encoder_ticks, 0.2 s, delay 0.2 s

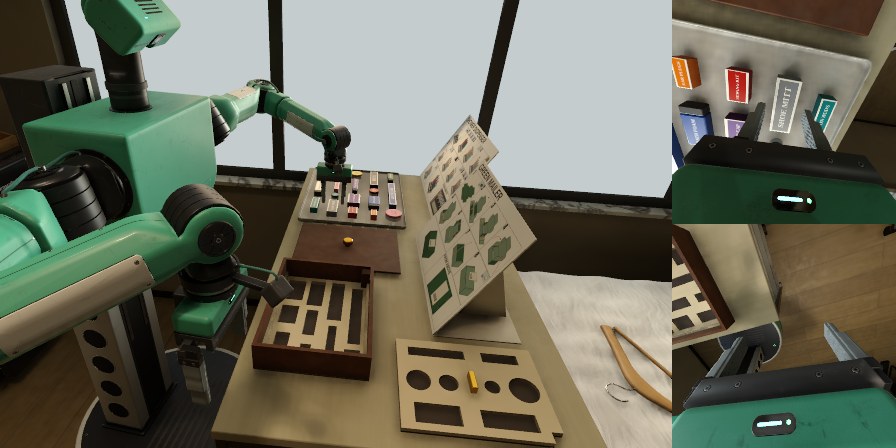R joints 101 82 -84 129 -78 102 -132, 404 -390 1034, 1 0 -100, 0 -100 0, 110. L joints 122 91 -133 125 -97 81 -50, 397 459 868, 0 0 -100, -99 -10 0, 52. Torso joints 586. Base. Camera 608 -749 1469, -14 86 -49, 98 19 4
3199,2985,1089,3511,1155,3203,541,110,3434,3085,532,3470,944,2968,1485,52,586,0,0,2048

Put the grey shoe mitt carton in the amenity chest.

3199,2985,1089,3511,1155,3203,541,110,3408,3077,519,3463,926,2932,1488,52,586,0,0,2048
